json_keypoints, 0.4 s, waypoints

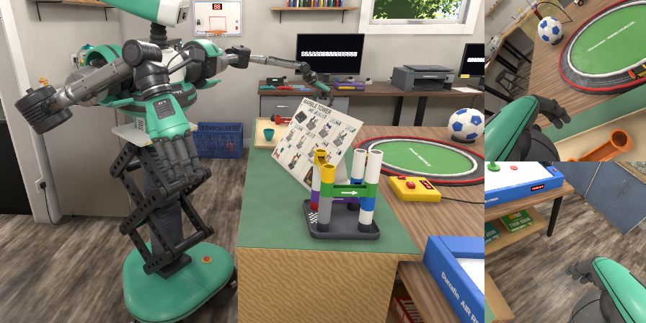R 560 -349 1074, -8 34 -94, 85 -47 -24, 96, tips 15 -12 123, 21 106 124, 4 106 125, -13 107 122, -28 104 102. L 287 819 926, 0 0 -100, -67 -74 0, 58, tips 15 -10 124, 24 -83 126, 7 -83 125, -10 -40 66, -21 -39 59. Base. Camera 1064 -787 1338, -58 71 -38, 77 63 0
{"right": {"points": [569.5, -389.6, 1186.3, 511.2, -321.8, 1087.4, 609.5, -376.8, 1059.8], "thumb": [14.9, -12.0, 123.1], "index": [21.1, 105.7, 124.2], "middle": [3.9, 106.3, 125.3], "ring": [-12.5, 106.7, 121.6], "little": [-28.1, 104.4, 102.2]}, "left": {"points": [287.0, 818.9, 1045.8, 261.1, 790.0, 925.8, 313.6, 847.5, 925.9], "thumb": [14.9, -10.3, 124.4], "index": [24.0, -83.0, 125.6], "middle": [6.7, -83.2, 125.4], "ring": [-9.9, -40.1, 66.1], "little": [-21.5, -38.6, 59.2]}, "base": [0.0, 0.0, 0.000]}

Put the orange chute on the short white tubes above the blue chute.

{"right": {"points": [569.4, -389.2, 1186.5, 511.1, -321.5, 1087.6, 609.4, -376.5, 1060.0]}, "left": {"points": [286.5, 820.4, 967.8, 260.5, 791.4, 847.8, 313.1, 849.0, 847.9], "thumb": [14.8, -9.7, 124.3], "index": [24.6, -82.9, 125.5], "middle": [6.6, -84.0, 125.4], "ring": [-9.9, -40.0, 65.7], "little": [-21.4, -38.4, 59.3]}, "base": [0.0, 0.1, 0.000]}
